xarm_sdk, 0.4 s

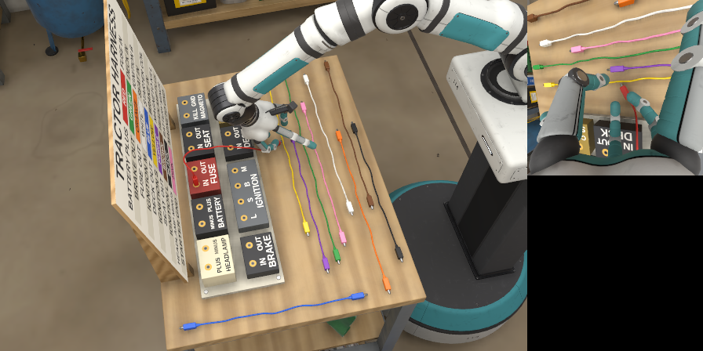R 595 -107 57, -46 -25 -85, 75 40 -53, 40, tips 0 -28 147, 112 -37 130, 17 22 146, -16 23 146, -112 -37 130. Base. Camera 732 747 1171, -6 -55 -84, -98 18 -5
arm.set_servo_cartesian([594.9, -107.1, 56.8, -148.3, 0.0, 118.4])
arm.set_gripper_position(215)
arm.move_thumb(0.0, -27.8, 146.6)
arm.move_index(112.2, -36.5, 129.6)
arm.move_middle(16.7, 22.4, 146.5)
arm.move_ring(-16.5, 23.1, 146.4)
arm.move_little(-112.2, -36.6, 129.8)
base.move(0.0, 0.0, 0.0)

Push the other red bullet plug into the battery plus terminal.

arm.set_servo_cartesian([595.3, -103.5, 42.4, -148.2, 0.0, 117.4])
arm.move_thumb(0.0, -27.8, 146.7)
arm.move_index(111.9, -36.1, 129.7)
arm.move_middle(16.2, 22.6, 146.6)
arm.move_ring(-16.3, 23.4, 146.0)
arm.move_little(-113.2, -37.0, 128.8)
